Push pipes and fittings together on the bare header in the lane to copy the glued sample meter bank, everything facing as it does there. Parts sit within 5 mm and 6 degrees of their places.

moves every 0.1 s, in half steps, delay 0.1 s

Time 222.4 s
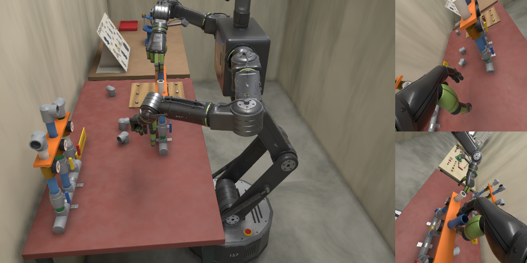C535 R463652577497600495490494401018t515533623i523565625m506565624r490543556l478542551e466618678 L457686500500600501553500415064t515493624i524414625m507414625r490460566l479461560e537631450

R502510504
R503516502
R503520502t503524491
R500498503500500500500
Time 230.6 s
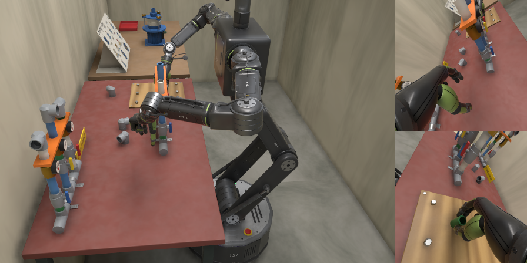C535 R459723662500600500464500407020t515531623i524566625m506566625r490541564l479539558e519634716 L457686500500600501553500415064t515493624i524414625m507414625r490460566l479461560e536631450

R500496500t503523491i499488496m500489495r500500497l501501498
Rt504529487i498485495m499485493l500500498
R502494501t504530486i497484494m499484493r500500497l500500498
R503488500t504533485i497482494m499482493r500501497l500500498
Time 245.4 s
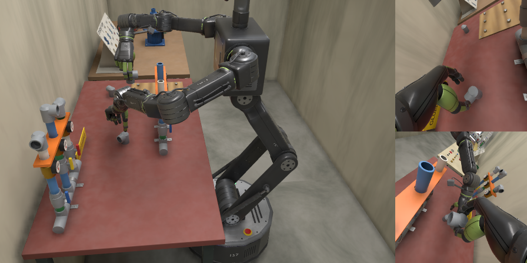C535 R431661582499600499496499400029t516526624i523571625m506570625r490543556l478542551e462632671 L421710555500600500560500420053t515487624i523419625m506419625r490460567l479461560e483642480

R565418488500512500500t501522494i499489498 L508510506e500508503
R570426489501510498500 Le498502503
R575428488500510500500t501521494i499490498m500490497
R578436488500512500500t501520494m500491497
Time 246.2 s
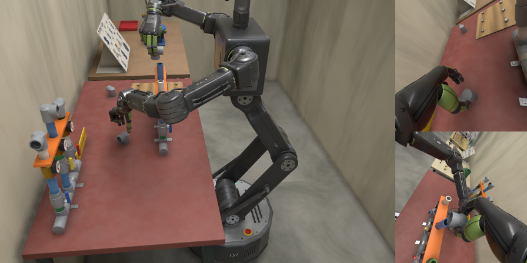C535 R460632577499600498480498402030t515526624i524570626m507570625r490543556l478542551e464612671 L423713557500600500561500421053t515487624i523419625m506419625r490460567l479461560e483643481

R511502499
Rt501514496
Rt501516495i499492498
Rt502518495i499491498m499491497
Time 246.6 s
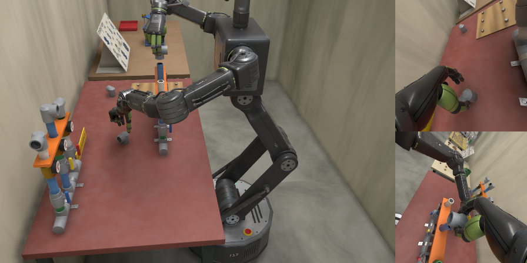C535 R463632576499600498479498402030t515526624i523571625m507571625r490543556l478542551e464611671 L423713557500600500561500421053t515487624i523419625m506419625r490460567l479461560e483643481

Rt502520495i499490498
Rt502522493i499489497m500489496
hold
hold
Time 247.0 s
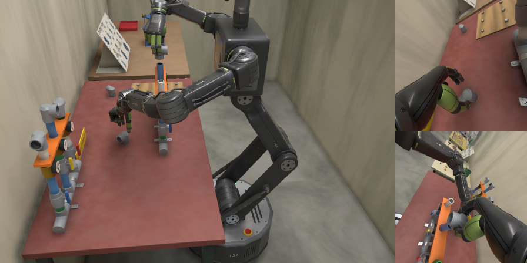C535 R463632576499600498479498402030t516526624i524571625m506570625r490543556l478542551e464611671 L423713557500600500561500421053t515487624i523419625m506419625r490460567l479461560e483643481

Rt501521494m500490497
hold
L501498498
hold
Rt501520494i498490498
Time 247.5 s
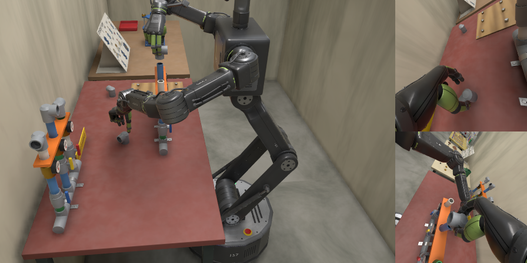C535 R463632576499600498479498402030t516526624i524570625m507570625r490543556l478542551e464611671 L423713557500600500561500421053t515487624i523419625m506419625r490460567l479461560e483643481

Rt501519494i498491498m499491497
hold
hold
Rt502520494i499489498m500490497
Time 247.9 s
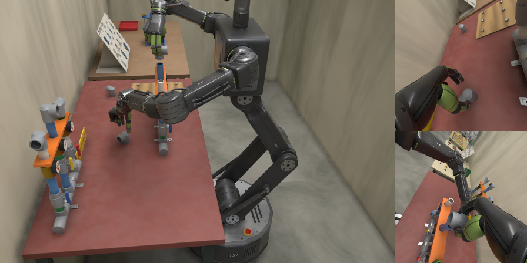C535 R463632576499600498479498402030t516526624i523571625m506570625r490543556l478542551e464611671 L423713557500600500561500421053t515487624i523419625m506419625r490460567l479461560e483643481

hold
Rt501521493
hold
Rt501520494
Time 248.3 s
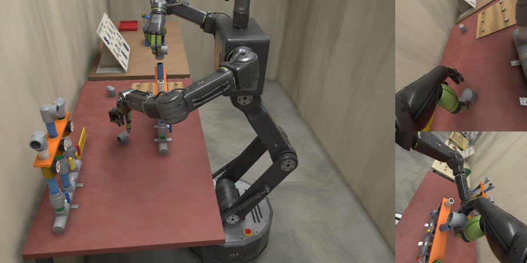C535 R463632576499600498479498402029t516526624i524571625m506570625r490543556l478542551e464611671 L423713557500600500561500421053t515487624i523419625m506419625r490460567l479461560e483643481

Rt501519495
Rt501518495i499490498
Rm500491497
R503498500t501518495i499491498
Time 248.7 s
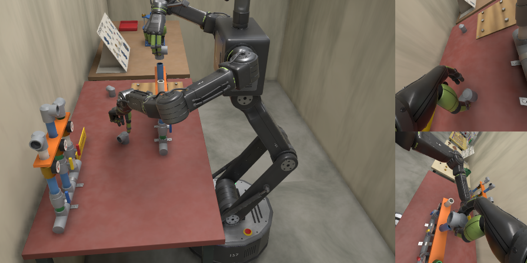C535 R463632576499600498479498402030t516526624i524571626m506570625r490543556l478542551e464611671 L423713557500600500561500421053t515487624i523419625m506419625r490460567l479461560e483643481

R504498498t501517495
hold
Rt500516496m501492497
hold
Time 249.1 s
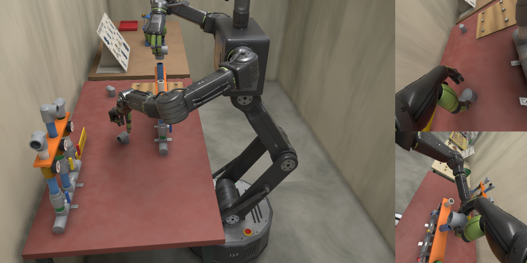C535 R463632576499600498479498402030t516526624i524571626m506570625r490543556l478542551e464611671 L423713557500600500561500421053t515487624i523419625m506419625r490460567l479461560e483643481

hold
L502500501
L501504498
Ri498492498 L501508498
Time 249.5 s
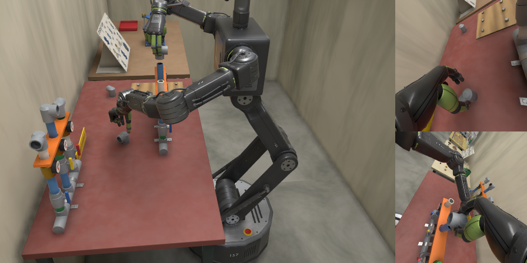C535 R463632576499600498479498402030t515526624i524570625m507570625r490543556l478542551e464611671 L423713557500600500561500421053t515487624i523419625m506419625r490460567l479461560e483643481

Rt502517496 L501508498
R502500501 L500508500
R503504502500498500500t502518495 L500508500502500501500
R503508502 L500510500
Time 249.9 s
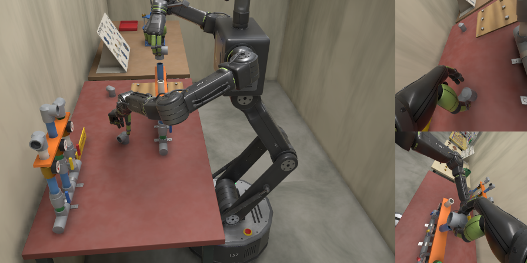C535 R463633576499600498479498402030t516525624i523570625m507570625r490543556l478542551e464611671 L423716556500600500561500421053t515487624i523419625m506419625r490460567l479461560e483644482

R503508502498496499500 L500510497
R503508502500496497500 L501508498
R503508502500496497500 L501506498
R503508500500496500500 L500508500
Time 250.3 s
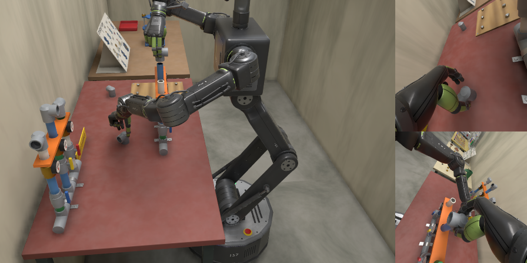C535 R463635576501600498482498402030t516526624i523571625m507570625r490543556l478542551e464613672 L422718556500600500561500421053t515487624i523419625m506419625r490460567l479461560e483646482

R503508500500496500500 L502508501
R503508500 L502508501
R503508502500498500500 L503508500
R503508502 L503508500t500496500i500501500m500501500l500500499
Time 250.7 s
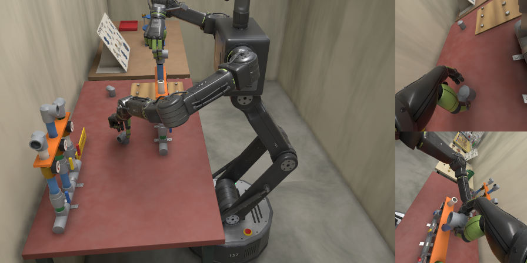C535 R463637576501600498484498401030t516526624i523571625m507570625r490543556l478542551e464615672 L422720556500600500561500421053t515487624i523419625m506419625r490460567l479461560e483647482

R502508501 L502508501t501490499i500504499m500504499r500500498l500500498
R503508500 L502508501t500497500i500501500m500501500r500500499l501500500
R503508500 L503508500t501486498i500507499m500507499r500500498l501500499
R502508501t501519495i499491498 L503510500t500502500i500502500m500502500r500500501l500500501
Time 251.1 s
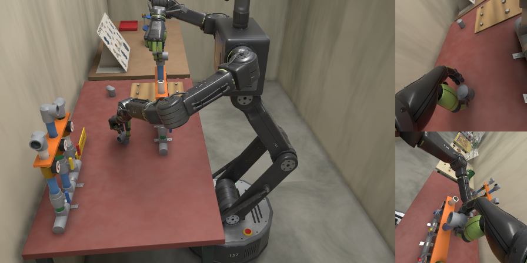C535 R463639576501600498485498401030t516526624i523571625m507570625r490543556l478542551e464616672 L422723556500600500561500421044t515481624i524422625m506421625r490460565l479461559e483648483

R502508501 L502510501t500491499i500505500m500504500r500500499l500500499
R503508500 L502508501t499506501i500499501m500499501r500500501l500500501
R503506500 L503506500
R503506500 L503506500
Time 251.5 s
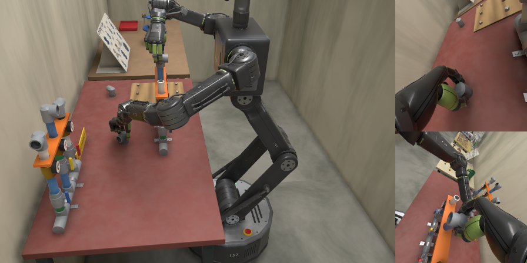C535 R463641576501600498484498401030t516526624i524571625m507570625r490543556l478542551e464617673 L422725556500600500561500421037t515477624i524425625m506425625r490460565l479461559e483649484

R504508501 Lt500503500
R503506502
R502498501
hold
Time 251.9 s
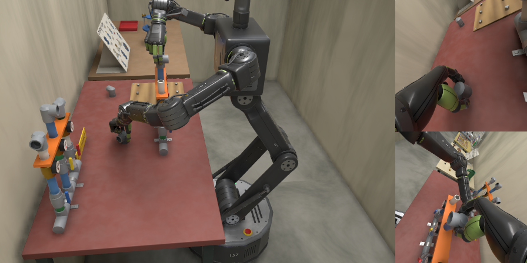C535 R463642576501600498484498401030t516526624i524571625m507570625r490543556l478542551e464618673 L422726556500600500561500421043t515482624i524424626m506424625r490460566l479461560e483650484

hold
hold
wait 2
Rt501516496i499492498m499493498 L500496503
R503500500t500507498i500497499m500497499 L498496506t500499500i500501500m500501500
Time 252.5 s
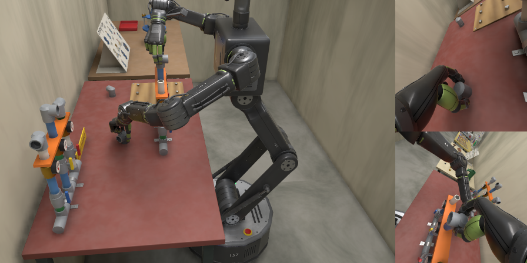C535 R463642576501600498484498401030t516526624i524571625m507570625r490543556l478542551e464618673 L422726556500600500561500421043t515482624i524424626m506424625r490460566l479461560e483650484

Rt500499500i500501500m500501500 Lt501494499i500504499m500503499r500500499l500500499
L500496503t500496500i500504500m500504500r499500500l501500500
R503498502t500497500i500503500m500503500 Lt501490499i500505499m500505499r500500499l500500499
R503496502t500499500i500501500m500501500 Lt500498500i500503500m500503500r500500501l500500501
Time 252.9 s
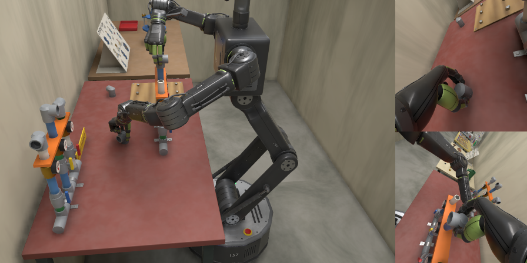C535 R463642576501600498485498401033t516524624i524572625m507572625r490543556l478542551e464618673 L421725556500600500561500421035t515478624i523428625m506427625r490460566l479461559e483650484

Rt500494500i500505500m500505500r500499501l500500501 Lt500494499i500504499m500503499r501500500l500500499
R503492500t500493500i500505500m500506500r500498503l500498504 L503496500t501482495i499510498m500509497r500499498l500499498
R503484500t500490500i500507500m500507500r500497505l500499503 L503494500t503468489i498516496m500515495r500500497l501500497
R502470501r500498506l501498505 L502492501t504465486i498517495m500517494r500500497l501499497
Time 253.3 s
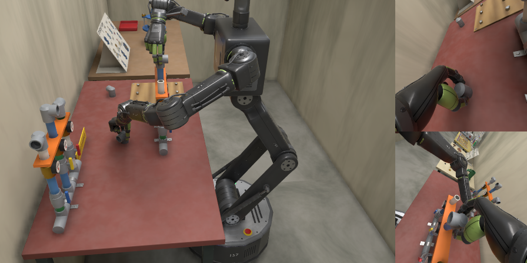C535 R463641577501600498484498401045t515518624i524577625m507578625r490542558l478541553e464618673 L422725556500600500561500421030t515475624i524430625m506429624r490459565l479461558e483650484

R499444502500502500500r500500504l501500503 L502480501t504465486i498519495m499519494r500500497
R494428508500504500500r500500502l500500503 L500462500t503467487i498518495r500500497l500500498
R473460535500508500500r500500502l500500502 L495434496500494500500t503469489i498517496m499517494r500500497l500500498
R449506562500512500500r500500502 L489410494500486500500t502473491i498513496m500514495r500500497l500500498
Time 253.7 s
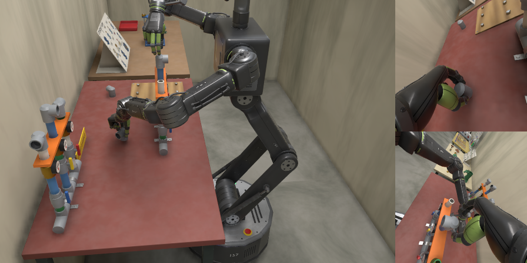C535 R462630578501600497483498402053t515513624i524581625m507581625r490540563l478540557e464612672 L421720556500600500561500421028t515474624i524432625m505430625r490460561l479460555e483648483

R439534574500514500500r500500502 L485394491500482500500t502479493i498510497m501511496l500499498e500444484
R438542576500514500500r500500502l501500501 L486390489500480500500t501484496i498507498m501508497r500499497l500499498e502442484
R441546573502514501500 L495388486500480500500t501488497i499506499m500506498l500499498e505442484
R443546570502514501500e533532549 L508390483500480500500t500489498i499505499
